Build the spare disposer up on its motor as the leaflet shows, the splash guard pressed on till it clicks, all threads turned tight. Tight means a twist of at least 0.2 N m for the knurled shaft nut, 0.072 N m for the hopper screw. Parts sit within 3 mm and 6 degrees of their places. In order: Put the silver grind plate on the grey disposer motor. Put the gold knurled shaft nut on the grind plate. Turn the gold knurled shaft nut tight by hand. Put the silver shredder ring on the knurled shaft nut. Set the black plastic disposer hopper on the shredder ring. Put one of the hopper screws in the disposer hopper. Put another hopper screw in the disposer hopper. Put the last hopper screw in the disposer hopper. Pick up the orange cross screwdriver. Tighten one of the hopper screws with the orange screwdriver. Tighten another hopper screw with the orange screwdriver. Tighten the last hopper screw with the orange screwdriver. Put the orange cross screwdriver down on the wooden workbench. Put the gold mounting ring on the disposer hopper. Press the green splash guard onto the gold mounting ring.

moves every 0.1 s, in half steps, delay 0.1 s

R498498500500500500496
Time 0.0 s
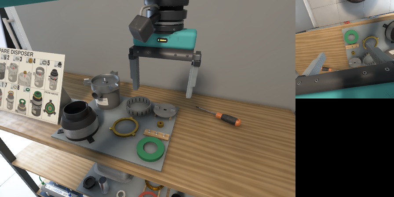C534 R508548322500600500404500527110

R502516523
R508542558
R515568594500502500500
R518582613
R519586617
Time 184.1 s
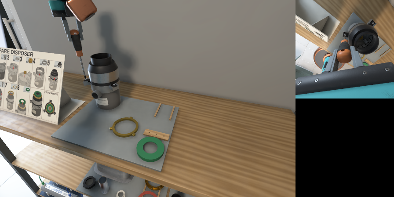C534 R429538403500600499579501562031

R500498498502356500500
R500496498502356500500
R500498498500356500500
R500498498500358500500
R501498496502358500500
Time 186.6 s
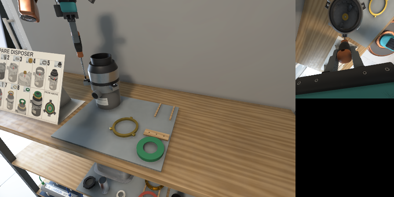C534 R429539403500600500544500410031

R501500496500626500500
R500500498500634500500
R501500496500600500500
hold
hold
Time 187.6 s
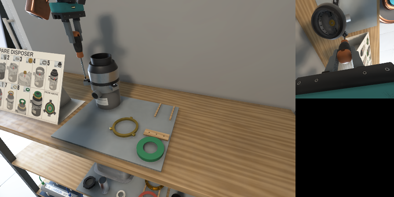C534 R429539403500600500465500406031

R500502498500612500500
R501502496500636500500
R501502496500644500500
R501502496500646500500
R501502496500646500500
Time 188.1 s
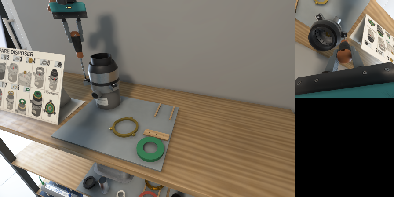C534 R429540403500600500408500460031

R500502498498646500500
R500502498498648500500
R500502498498648500500
R501500496498648500500
R499500496498646500500
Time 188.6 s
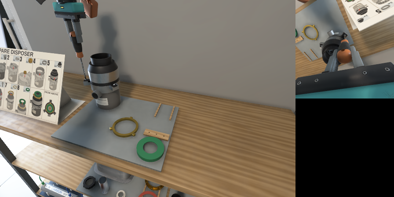C534 R429540403500600500419500559031

R498500498498646500500
R498500498498646500500
R500500498498648500500
R501500496498648500500
R501500496498648500500
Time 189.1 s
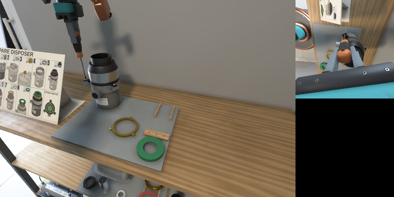C534 R429540403500600500510500600031

R501500496498646500500
R500500498498646500500
R500500498498646500500
R500496498498616500500
R500490498498562500500
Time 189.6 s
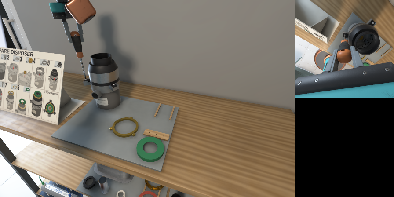C534 R429540403500600500591500542031

R501486496498492500500
R501486496500428500500
R500492498500386500500
R500494498502364500500
R500496498500358500500
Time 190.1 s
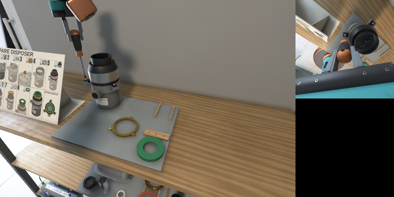C534 R429538403500600499579500562031

R500496498500358500500
R500498498500358500500
R500498498502356500500
R500498498502356500500
R501496496502356500500
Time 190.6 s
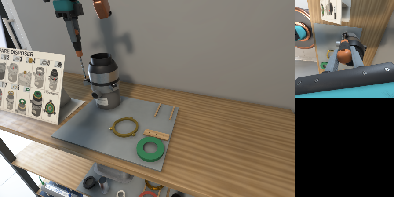C534 R429538403500600499489501599031

R501496496500356500500
R501496496500356500500
R500498498500356502500
R500498498500358502500
R500498498500358502500
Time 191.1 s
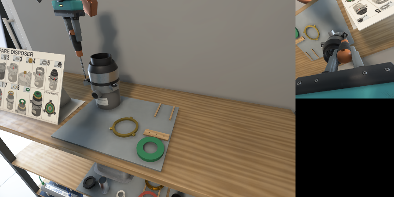C534 R429538403501600500409501542031

R500496498500358502500
R500496498500356502500
R500496498500356500500
R500498498500356500500
R501498496500356500500
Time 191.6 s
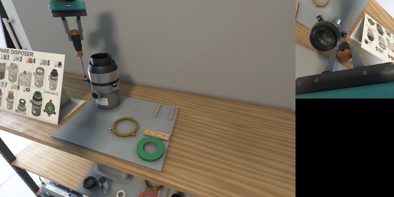C534 R429538403500600500416500445031

R501498496500358502500
R501496496500358502500
R500496498500358502500
R500496498500356500500
R500500498500380500500
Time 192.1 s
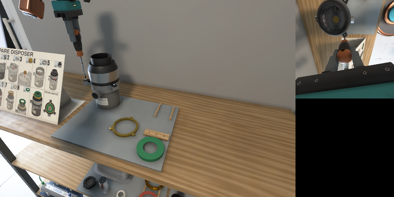C534 R429538403500600500502500400031

R500504498500424500500
R500506498
R500508498
R501506496500522500500
R501502496500568500500
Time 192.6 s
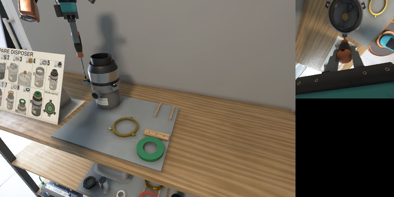C534 R429539403500600500544500410031

R501500496500610500500
R500500498498636500500
R500500498498618500500
R500500498500576500500
R501500496500534500500
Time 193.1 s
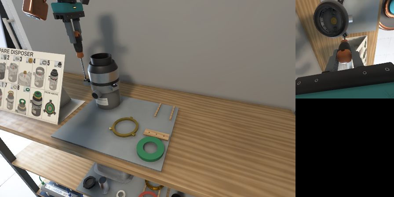C534 R429540403500600500473500404031

hold
hold
hold
R500500498500546500500
R500502498500592500500
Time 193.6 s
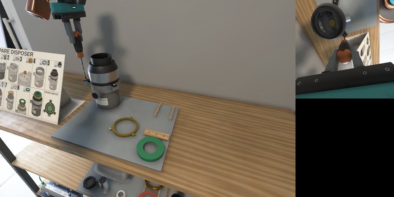C534 R429540403500600500464500407031

R500502498500630500500
R501502496500642500500
R501502496500646500500
R501502496500646500500
R498502498498646500500
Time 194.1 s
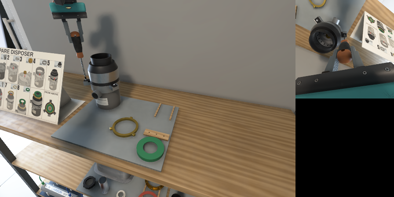C534 R429540403500600501405500470031

R498502498498646500500
R498502498498648500500
R501502496498648500500
R501502496498648500500
R500502498498646500500
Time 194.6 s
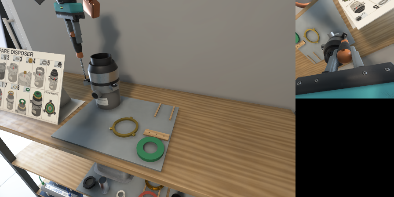C534 R429540403500600500426499567031

R498502498498646500500
R498500498498646500500
R498500498498646500500
R500500498498646500500
R500500498498646500500
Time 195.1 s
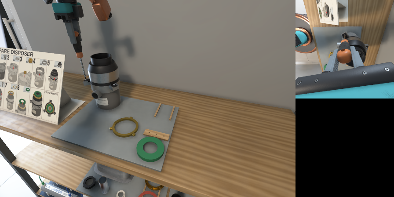C534 R429540403500600500520500598031

R500500498498648500500
R501500496500648500500
R501500496500638500500
R501494496
R500488498498530500500
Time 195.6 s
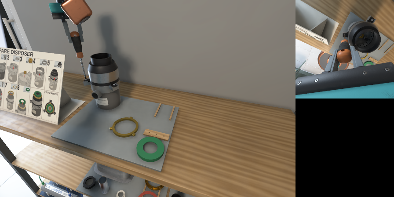C534 R429540403500600501594500534031

R500486498498458500500
R500488498500404500500
R501492496500372500500
R500496498500360500500
R500496498500358500500
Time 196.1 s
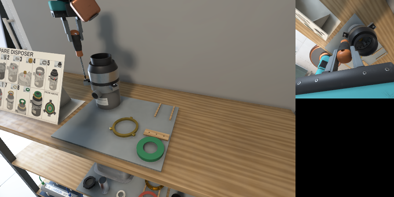C534 R429538403500600500572500570031

R500498498502358500500
R500496498502356500500
R501496496502356500500
R500496498500356500500
R500498498500356500500
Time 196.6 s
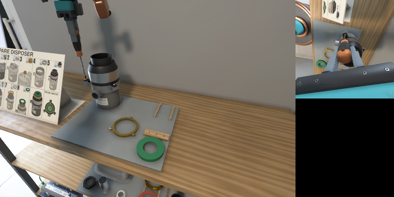C534 R429538403500600500479500598031

R500498498500358500500
R501498496500358500500
R501496496500358502500
R501496496500356502500
R500496498500356502500
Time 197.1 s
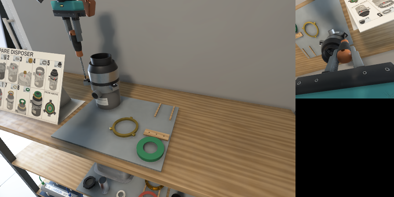C534 R429538403501600500406501534031

R500498498502356502500
R500498498500356500500
R500498498500356500500
R500496498500356500500
R500496498500358502500
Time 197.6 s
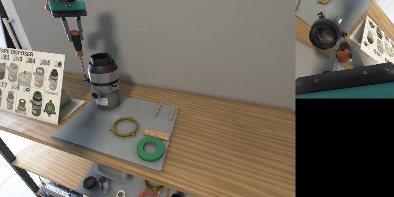C534 R429538403501600500422501437031

R501496496500358502500
R501498496500358500500
R500498498500356500500
R500498498500364500500
R500502498498402500500
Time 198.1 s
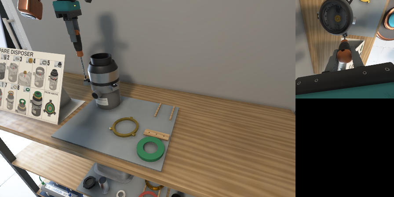C534 R429538403500600501512501401031

R500506498498446500500
R500508498
R500506498500504500500
R501504496500544500500
R501502496500590500500
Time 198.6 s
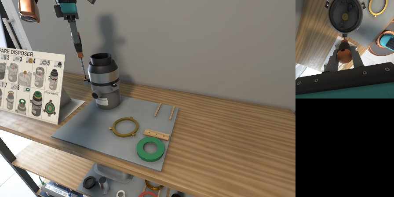C534 R429540403500600500543500410031

R501500496500626500500
R500500498500634500500
R500500498500598500500
R500500498500556500500
hold
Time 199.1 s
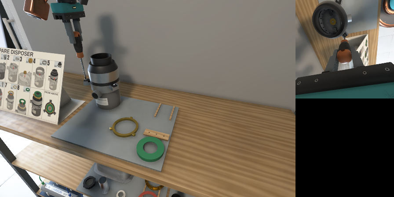C534 R429540403500600500469500405031

hold
hold
hold
R501500496500546500500
R501502496500592500500
